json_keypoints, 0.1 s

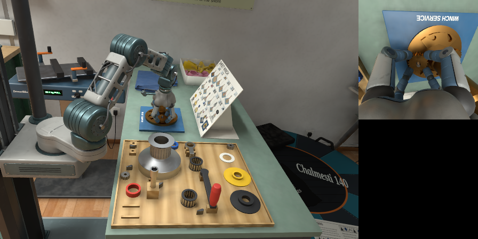R 458 299 892, 0 17 -98, 70 70 12, 45, tips 0 -32 157, 32 0 157, 0 31 157, -32 0 157. Base. Camera 374 -851 1550, 13 86 -50, 99 -9 10
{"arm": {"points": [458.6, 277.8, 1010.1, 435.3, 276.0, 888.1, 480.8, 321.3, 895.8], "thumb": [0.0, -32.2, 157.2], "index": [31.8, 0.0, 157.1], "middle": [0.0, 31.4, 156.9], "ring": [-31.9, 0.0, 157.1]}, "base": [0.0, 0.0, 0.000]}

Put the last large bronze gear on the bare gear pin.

{"arm": {"points": [458.7, 277.6, 1007.2, 440.6, 281.2, 886.0, 475.7, 316.0, 892.0], "thumb": [0.0, -20.3, 152.9], "index": [13.8, -1.0, 150.1], "middle": [0.0, 14.3, 150.4], "ring": [-13.9, -1.0, 150.1]}, "base": [0.2, 0.0, 0.000]}
